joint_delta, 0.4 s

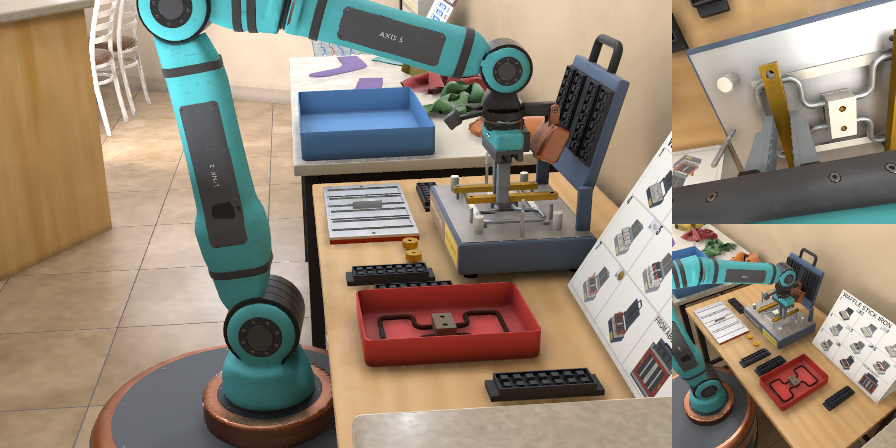R joints -18 -15 122 0 72 -6, 469 134 122, 0 0 -100, -42 91 0, 15. Camera 764 -1367 639, -35 87 -35, 93 36 -3

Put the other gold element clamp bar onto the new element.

R500502511500486499485
